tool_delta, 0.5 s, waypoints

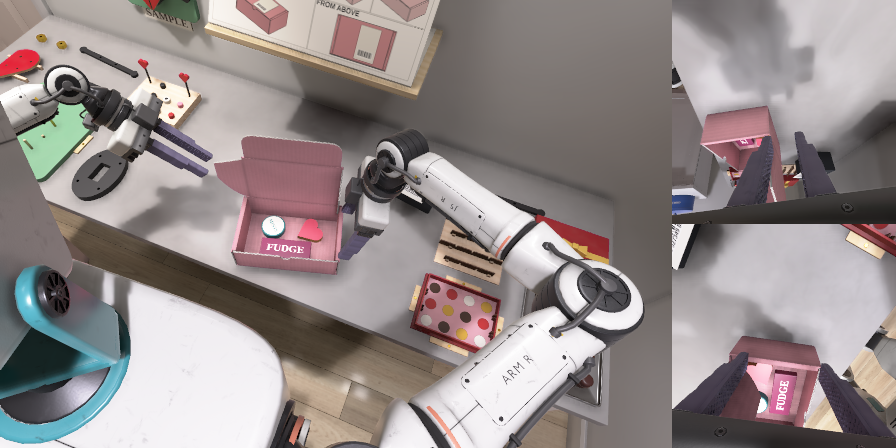R 69 699 382, -23 97 2, -8 0 -100, 95. L -233 668 514, 70 71 -4, 7 -1 100, 30. Base. Camera 1601, 6 87 49, 100 -7 0

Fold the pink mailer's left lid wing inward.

R505497532500500500500 L483499519 B501500500
